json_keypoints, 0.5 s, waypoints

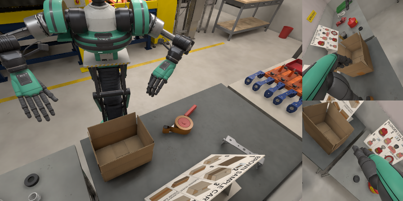R 407 -271 323, -19 -9 -98, 89 41 -21, 29, tips 55 104 74, 27 143 97, 4 153 102, -18 147 95, -39 122 86. L 396 216 311, -1 0 -100, -49 87 0, 96, tips 15 12 123, 21 -106 124, 4 -107 125, -12 -107 121, -28 -105 102. Base. Camera 946 3 796, -67 23 -70, 26 96 7
{"right": {"points": [429.5, -260.5, 440.0, 385.3, -281.5, 327.8, 428.7, -261.4, 317.6], "thumb": [55.2, 104.3, 74.2], "index": [26.7, 143.4, 96.7], "middle": [4.5, 153.1, 102.0], "ring": [-18.4, 147.1, 95.1], "little": [-39.3, 122.4, 85.7]}, "left": {"points": [397.1, 216.0, 430.8, 367.5, 266.5, 311.0, 424.5, 165.4, 310.5], "thumb": [15.0, 12.3, 122.9], "index": [20.8, -105.9, 124.1], "middle": [4.3, -106.7, 125.0], "ring": [-12.4, -107.2, 121.2], "little": [-28.1, -104.5, 102.1]}, "base": [0.0, 0.0, 0.000]}

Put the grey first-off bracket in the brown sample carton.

{"right": {"points": [429.6, -260.1, 440.1, 385.4, -281.1, 327.8, 428.8, -261.1, 317.6], "thumb": [55.2, 104.1, 74.5], "index": [26.7, 143.5, 96.6], "middle": [4.2, 152.2, 102.6], "ring": [-18.3, 147.3, 95.1], "little": [-39.2, 121.8, 86.3]}, "left": {"points": [397.1, 216.2, 430.7, 367.5, 266.7, 311.0, 424.5, 165.7, 310.5], "thumb": [14.8, 12.3, 122.8], "index": [20.7, -105.9, 124.4], "middle": [4.3, -106.8, 124.9], "ring": [-12.4, -107.0, 121.3], "little": [-28.6, -104.9, 101.7]}, "base": [-32.9, 101.4, -0.207]}
